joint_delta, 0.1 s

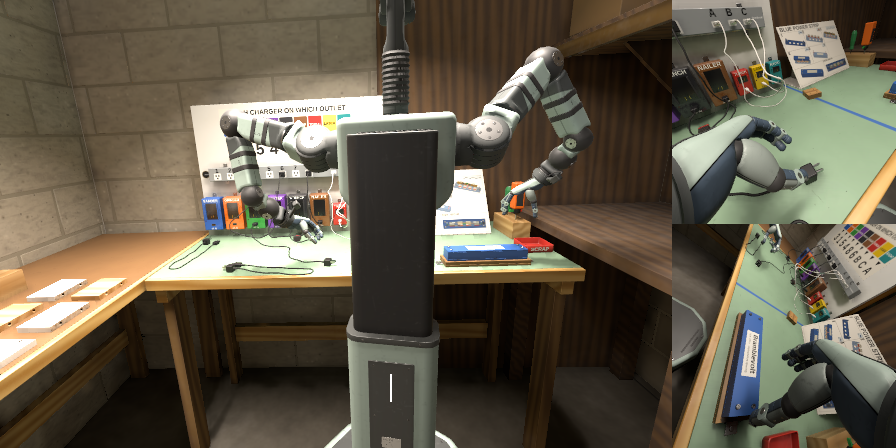R joints 143 29 -52 116 -54 -31 -98, 332 -378 176, 0 0 -100, 43 90 0, 76, tips 13 -5 104, 18 83 105, 3 84 105, -10 84 102. L joints 144 63 -58 134 -50 -10 -74, 245 281 102, -3 -64 -77, -100 6 0, 38, tips 12 -14 105, 20 -65 105, 5 -64 105, -8 -34 56. Torso joints 829. Base. Camera -835 -47 447, 94 22 -25, 22 -97 -5

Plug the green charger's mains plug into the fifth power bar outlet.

R501499499501500500499500t500500500i500500500m500500500r500500500 L489531521471517498499501t500500500i500500501m500500500r500500499
